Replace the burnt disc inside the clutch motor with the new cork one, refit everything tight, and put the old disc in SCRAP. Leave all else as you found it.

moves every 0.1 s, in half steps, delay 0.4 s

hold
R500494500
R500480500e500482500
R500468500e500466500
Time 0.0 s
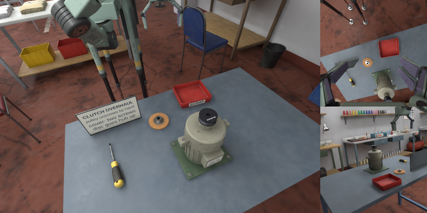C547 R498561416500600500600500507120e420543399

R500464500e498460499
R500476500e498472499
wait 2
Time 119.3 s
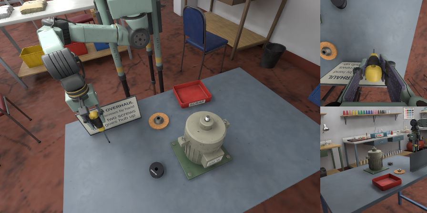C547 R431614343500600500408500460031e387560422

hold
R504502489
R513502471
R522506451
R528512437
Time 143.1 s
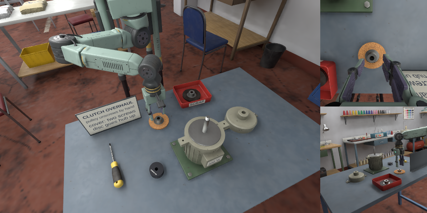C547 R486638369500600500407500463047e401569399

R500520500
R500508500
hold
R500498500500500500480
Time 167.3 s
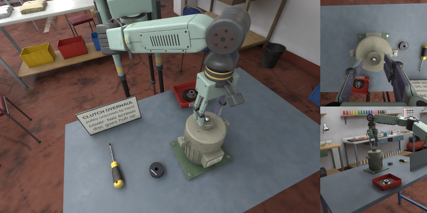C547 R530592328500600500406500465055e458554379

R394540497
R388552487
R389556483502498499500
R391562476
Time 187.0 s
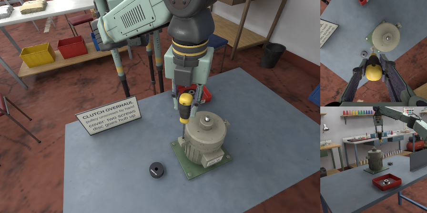C547 R511573319500600500591500458031e456550380

R498506501502618499500
R500506503500616500500
R501506502500618500500
R501506502502618499500
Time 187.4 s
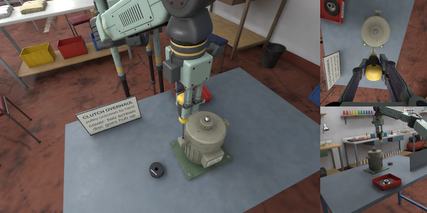C547 R510573319500600500539500408031e455549381

R501506502502618499500
R501506502502618499500
R501506502500618500500
R503506500500618500500
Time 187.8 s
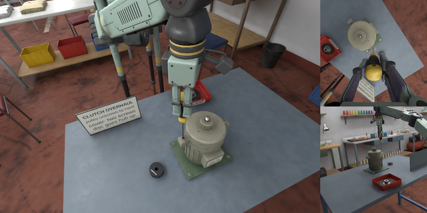C547 R510573320500600499458499409031e454547382

R503506500500618500500
R503506500500620500500
R503506500500620500500
R504506499500616500500
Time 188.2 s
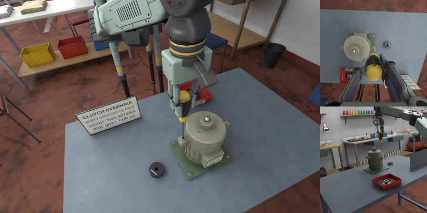C547 R510573320500600500405500470031e453545383

R504506499500618500500
R503506497500620500500
R503506497500620500500
R502506496500618500500
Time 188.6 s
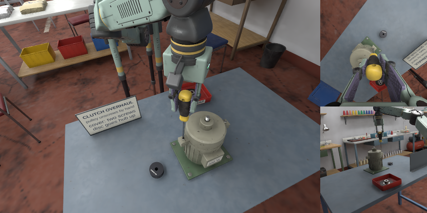C547 R510574321500600500414500550031e454543384

R502506496500606500500
R502504496500586500500
R502498499500548500500
R500490500500508500500
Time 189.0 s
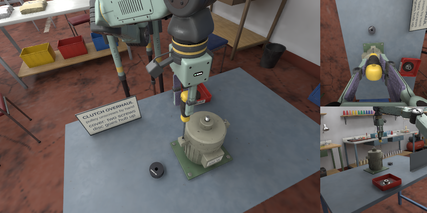C547 R511574321500600500479500598031e455540386

R498490501500468500500
R498492501500436500500
R498500501500412500500
R498500501500396500500
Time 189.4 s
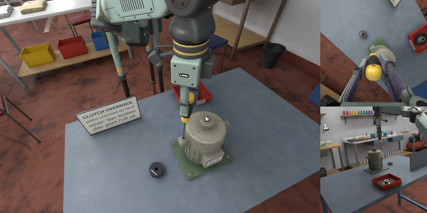C547 R511574320500600500536500593031e456538387

R497500503500386500500
R497500503500382500500
R497500500500384500500
R497500500500384500500
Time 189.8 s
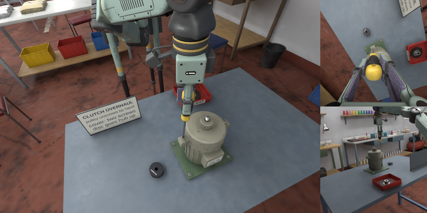C547 R511572320500600500497500600031e456539386

R497500500500382500500
R496500498500382500500
R499498498500382500500
R500500497500382500500
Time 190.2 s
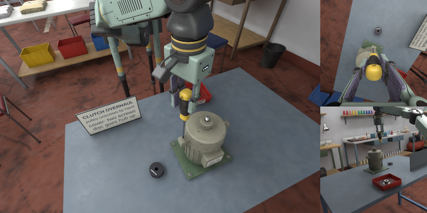C547 R510572321500600500425500567031e455542385

R500500497500384500500
R499500496500384500500
R497500497500384500500
R500500497500384500500
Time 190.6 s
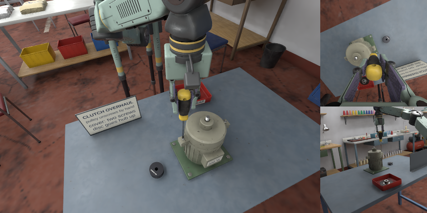C547 R510572320500600500401500489031e454544383

R500498497500384500500
R502500499500386500500
R502500499500384500500
R503500497500384500500
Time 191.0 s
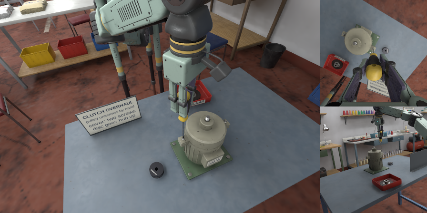C547 R510572320500600500441500419031e455547382

R504500499500386500500
R503500500500388500500
R503500500500400500500
R503500500499420498500
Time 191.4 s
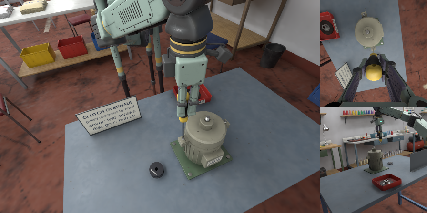C547 R510572319500600500522500402031e456548381

R503508500500452500500
R500514500500482500500
R500512500
hold
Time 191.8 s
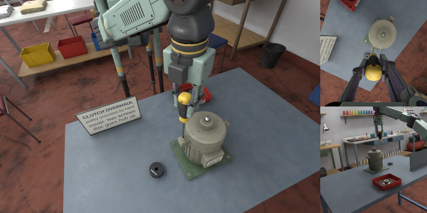C547 R511572319500600500584500446031e457550381

hold
R499506498500534500500
R499506498500570500500
R499506498500596500500
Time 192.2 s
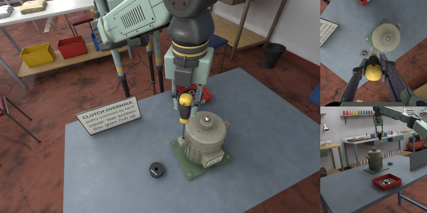C547 R511574319500600500594500465031e456551380

R499506498500608500500
R497506500502618499500
R497506500502620499500
R498506501500618500500
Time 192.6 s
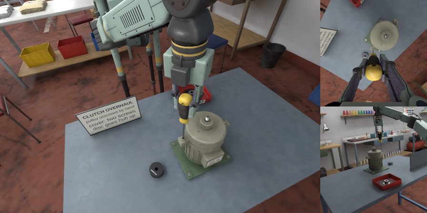C547 R511574319500600500583500445031e455550380

R498506501500618500500
R498506501502620499500
R498506501502620499500
R501506502500618500500
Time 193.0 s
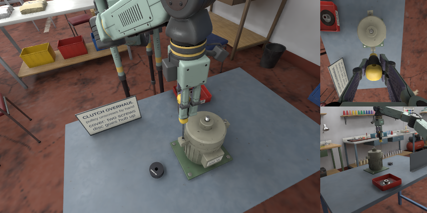C547 R510574319500600500519500402031e455549381

R503506503500618500500
R501506502500618500500
R501506502502618499500
R503506500502618499500
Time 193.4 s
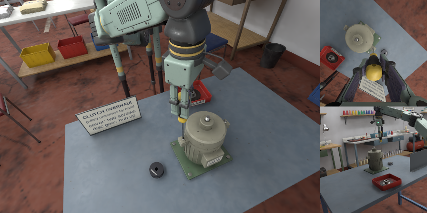C547 R510574320500600500440500420031e454547382

R503506500500618500500
R503506500500618500500
R503506500500620500500
R504506499500618500500
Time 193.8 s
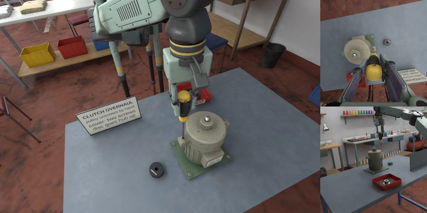C547 R510574321500600500400500490031e453545383

R503506497500618500500
R503506497500618500500
R503506497500616500500
R503506497500606500500
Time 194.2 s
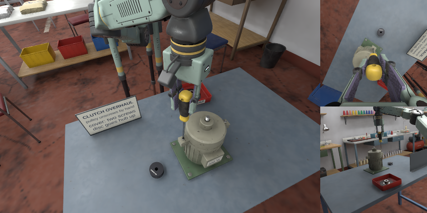C547 R510574321500600500426500567031e454542385

R502504496500588500500
R500498497500548500500
R499490498500508500500
R498490501500468500500
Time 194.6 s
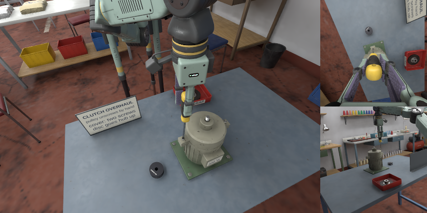C547 R511574321500600500499500600031e455539386

R498492501500438500500
R498500501500412500500
R498500501500394500500
R497500503500386500500
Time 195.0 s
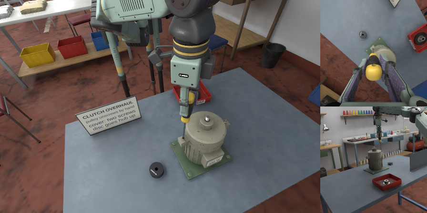C547 R511573320500600500535500594031e456538387

R498500501500382500500
R497500500500384500500
R497498500500384500500
R497500500500386500500
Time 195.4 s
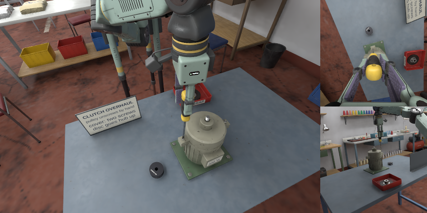C547 R511572320500600500478500598031e455540386

R497500497500384500500
R499500498500386500500
R499500498500384500500
R499500498500384500500
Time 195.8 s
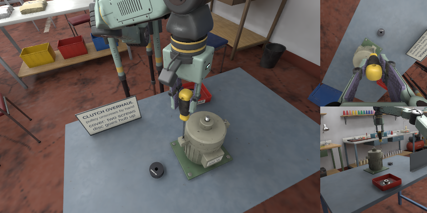C547 R510572321500600500413500549031e454542385

R500500497500384500500
R500500497500386500500
R500500497500384500500
R500498497500384500500
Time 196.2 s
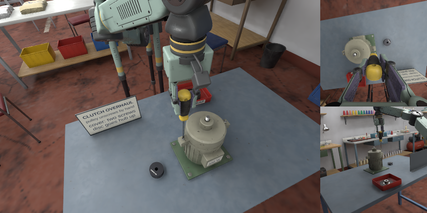C547 R510572320500600500405500469031e454545383

R502500496500382500500
R503500497500384500500
R503500500500386500500
R503498500500382500500
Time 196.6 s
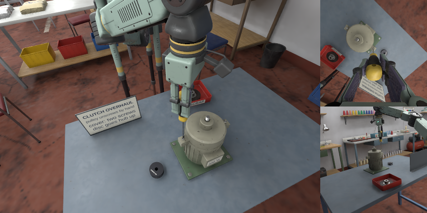C547 R510572320500600500459500409031e455547382

R503498500500384500500
R503500500500400500500
R503502500500420500500
R503508500500452500500
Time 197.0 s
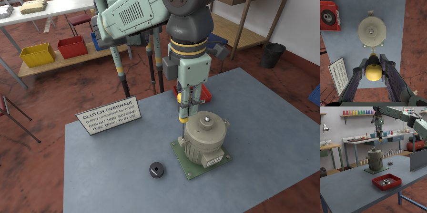C547 R510573319500600500540500408031e456549381

R500514500
R499512498500498500500
hold
R500506500500500500500
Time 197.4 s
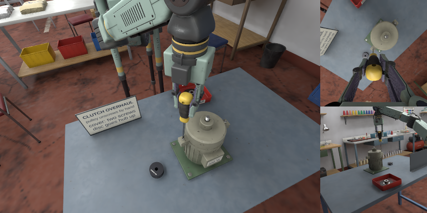C547 R511572319500600500591500458031e457550380

hold
hold
R499506498502534499500
R499506498502568499500
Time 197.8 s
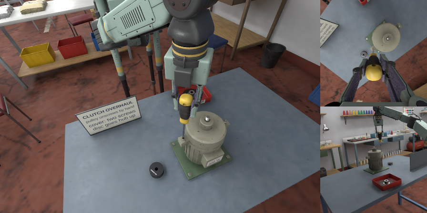C547 R511574319500600500594500465031e456551380

R499506498500596500500
R499506498500608500500
R497506500502616499500
R497506500502620499500
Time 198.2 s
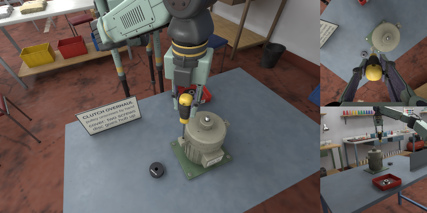C547 R511574319500600500591500458031e455551380

R498506501502618499500
R498506501500616500500
R498506501500618500500
R500506500502618499500
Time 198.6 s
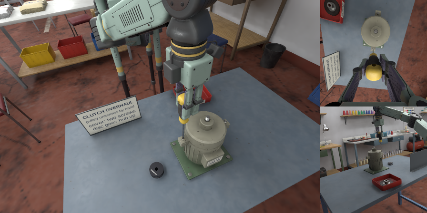C547 R510574319500600500539500408031e455549381

R501506502502618499500
R501506502500620500500
R503506503500618500500
R503506500502620499500
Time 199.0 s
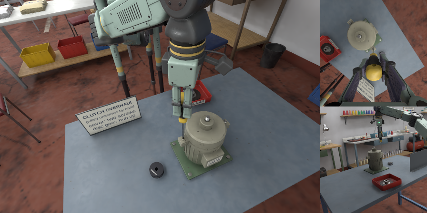C547 R510574320500600499458500409031e454547382

R503506500502618499500
R503506500502618499500
R503506500500620500500
R503506500500618500500
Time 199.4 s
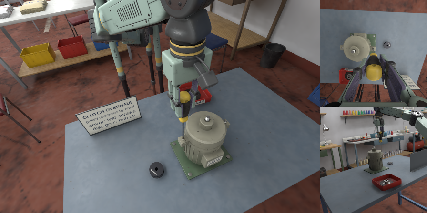C547 R510574320500600500405500470031e453545383

R504506499500616500500
R504506499500618500500
R503506497502620499500
R503506497502618499500
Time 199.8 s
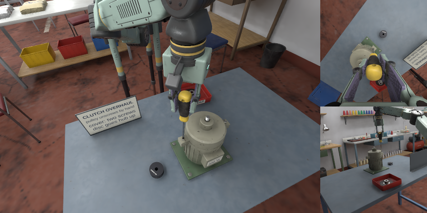C547 R510574321500600500414500551031e453543384

R503506497500606500500
R503504497500586500500
R500498497500548500500
R500490497502508499500
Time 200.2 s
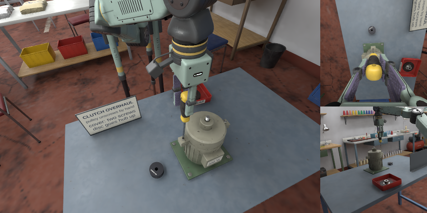C547 R511574321500600500479500598031e454540386

R500490500500468500500
R500494503498438501500
R497498503498412501500
R496500501500394500500
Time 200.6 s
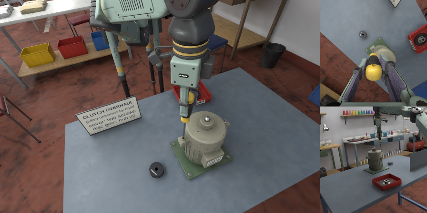C547 R511574320500600500536500593031e456538387

R497500500500386500500
R498500501500386500500
R498500501500382500500
R497498500500382500500
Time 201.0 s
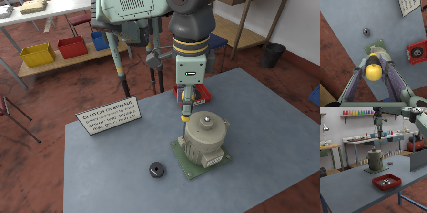C547 R511573321500600500498500600031e456539387

R496500498500384500500
R499500498500386500500
R499500498500382500500
R499500498500382500500
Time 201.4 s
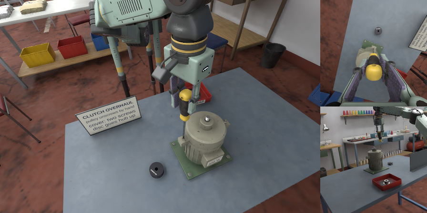C547 R510573321500600500425500566031e454542385

R499500498500382500500
R500500497500384500500
R502500496500382500500
R500500497498386501500
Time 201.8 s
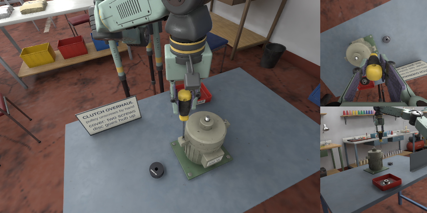C547 R510573320500600500401500489031e454544383

R500498497498384501500
R500498497500384500500
R504500499500382500500
R503502500500382500500
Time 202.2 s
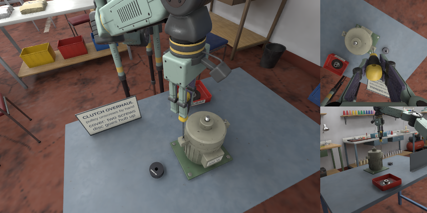C547 R510573320500600500442500419031e455547382

R503500500500386500500
R502498499500390500500
R503500500500402500500
R503502500500418500500
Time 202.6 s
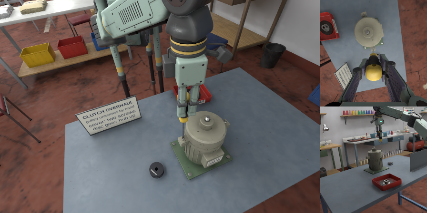C547 R510573319500600500522500402031e456548381

R501508502500452500500
R500514500500482500500
R500512500
hold
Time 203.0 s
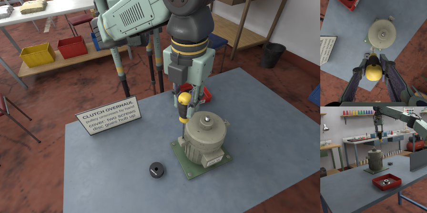C547 R511573319500600500584500445031e456550381

hold
hold
R499506498500534500500
R499506498500568500500
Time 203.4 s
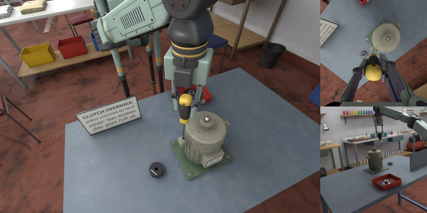C547 R511574319500600500594500465031e455551380

R499506498500596500500
R499506498502610499500
R497506500502616499500
R497506500502620499500
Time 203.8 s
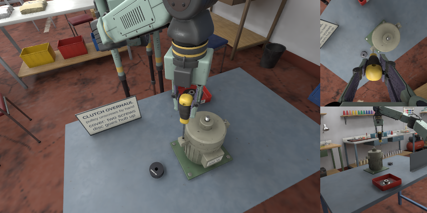C547 R511574319500600500591500458031e455551380

R497506500500618500500
R498506501500618500500
R498506501502620499500
R498506501502618499500
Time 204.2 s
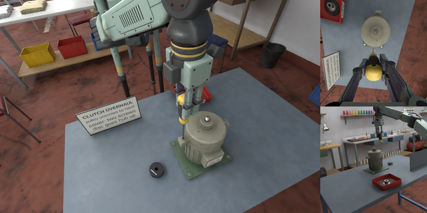C547 R510574319500600500539500408031e455549381

R501506502502618499500
R501506502500620500500
R501506502500618500500
R501506502502618499500
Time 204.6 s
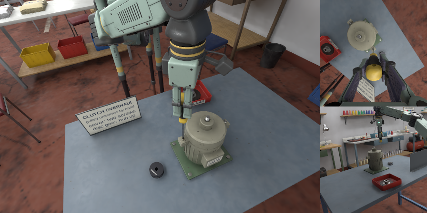C547 R510574320500600499458500409031e454547382

R503506500502616499500
R503506500502618499500
R503506500500620500500
R503506500500620500500
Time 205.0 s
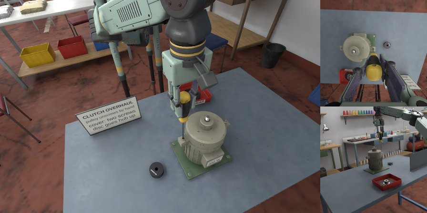C547 R510574320500600500404500471031e453545383

R504506499500620500500
R504506499500616500500
R503506497500618500500
R503506497500618500500
